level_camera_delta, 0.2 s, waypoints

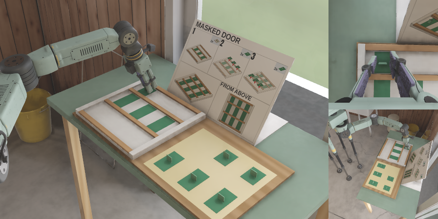R -69 803 1301, 26 94 23, 67 -1 -74, 33. Camera 854, 0 58 82, 100 1 0

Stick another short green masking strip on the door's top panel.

R511476483500501501500
